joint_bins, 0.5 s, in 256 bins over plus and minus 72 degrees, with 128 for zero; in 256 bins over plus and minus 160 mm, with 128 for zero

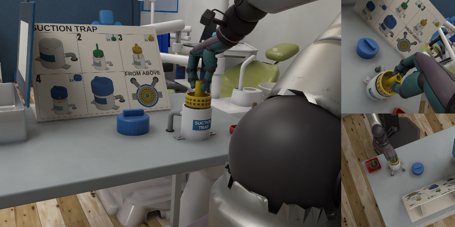R joints 98 48 73 91 -33 38 -19, 470 -370 141, 5 2 -100, 99 -14 5, 13, tips 16 31 124, 24 60 125, 6 58 125, -10 42 60, -21 40 54. Torso joints 625. Camera -52 284 312, 66 -70 -29, -72 -70 5

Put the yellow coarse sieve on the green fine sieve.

133 130 131 133 128 120 126 0 128 128 128 128 128 128 128 128 128 128 128 128 128 128 128 128
